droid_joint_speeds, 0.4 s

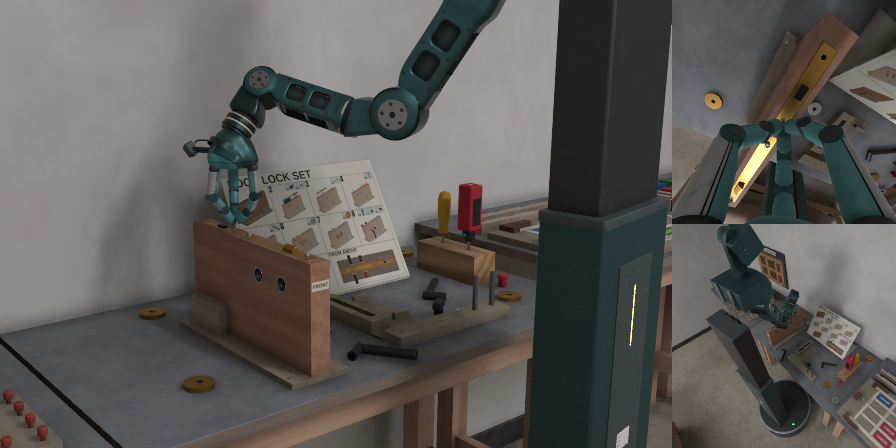R joints -22 25 81 33 -83 125, 496 236 242, 0 0 -100, -17 -99 0, 4, tips 0 -11 151, 9 5 152, -9 5 152. Torso joints 837. Base. Camera -689 1244 592, 66 -72 -23, -74 -68 0

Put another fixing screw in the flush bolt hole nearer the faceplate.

[0.00, 0.00, -0.04, 0.00, 0.03, -0.02, 1.00, 0.000, 0.000, 0.000, 0.000, 0.000, 0.000, 0.000, 0.000, 0.000, 0.000, 0.000, 0.000, 0.000]
